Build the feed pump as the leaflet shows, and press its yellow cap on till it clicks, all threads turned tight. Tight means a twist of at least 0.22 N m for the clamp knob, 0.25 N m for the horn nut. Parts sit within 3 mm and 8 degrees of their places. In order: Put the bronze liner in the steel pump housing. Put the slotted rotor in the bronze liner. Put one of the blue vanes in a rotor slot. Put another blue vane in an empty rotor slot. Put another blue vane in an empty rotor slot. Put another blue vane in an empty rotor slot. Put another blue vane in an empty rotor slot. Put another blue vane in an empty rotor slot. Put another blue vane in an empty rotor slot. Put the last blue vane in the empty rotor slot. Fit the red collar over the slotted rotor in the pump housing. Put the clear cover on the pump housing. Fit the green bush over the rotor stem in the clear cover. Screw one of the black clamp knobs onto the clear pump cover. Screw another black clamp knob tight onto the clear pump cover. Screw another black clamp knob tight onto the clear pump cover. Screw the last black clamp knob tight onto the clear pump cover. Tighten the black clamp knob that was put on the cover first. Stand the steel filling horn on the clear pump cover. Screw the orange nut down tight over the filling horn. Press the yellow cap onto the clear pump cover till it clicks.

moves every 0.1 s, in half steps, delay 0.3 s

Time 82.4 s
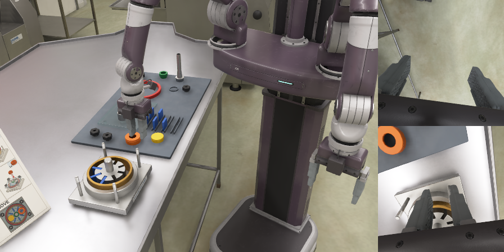C534 R453670501500600501592500461030e477550518 L578657418500600500579500439094e587536446

hold
hold
hold
R502498500 B498499500
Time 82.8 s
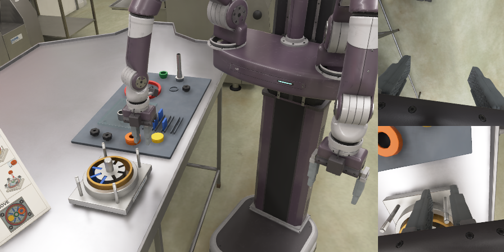C534 R455678502500600501595500470030e475555517 L578657418500600500579500439094e587536446

B491497500
B479492501
B465487501
R502496512498500500500 B454483501
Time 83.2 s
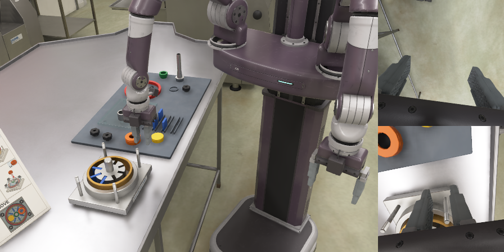C534 R455678502500600501595500469030e475555518 L578657418500600501579500439094e587536447

B448480501
R501498504 B445479502
B446480502
B451482501
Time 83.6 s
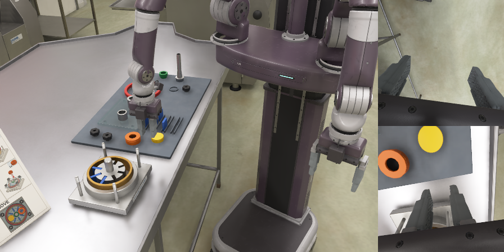C534 R460678516500600501595500470030e480555532 L583657432500600501580500439094e592536461

B459484501
B470488501
B483494500
hold
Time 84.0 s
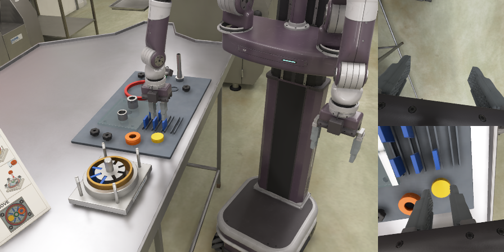C534 R467677540500600500595500470030e487555555 L590657457500600500580500440094e599536485

hold
hold
hold
hold
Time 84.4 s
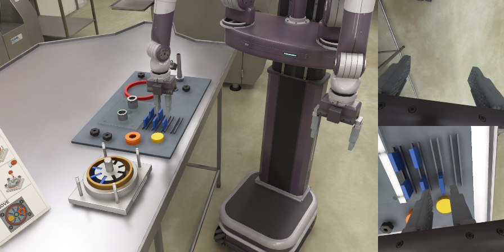C534 R470677549500600500595500470030e489555563 L593656466500600500580500440094e602536494

hold
hold
hold
hold
